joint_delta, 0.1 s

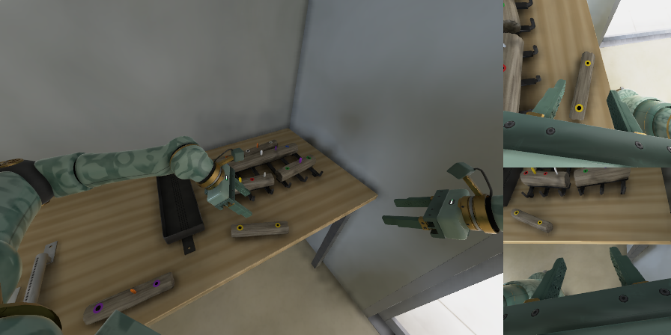R joints 106 64 -114 107 -77 38 -43, 521 -217 193, 34 61 -71, 87 -49 0, 66. L joints 67 61 -71 123 -119 64 -26, 443 151 164, 25 -55 -80, -92 -40 0, 63. Torso joints 332. Base. Head 20 41. Camera 147 28 576, 71 25 -66, 34 -94 0

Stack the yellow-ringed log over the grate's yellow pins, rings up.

L456490484477475455499500 B500500500 E499500
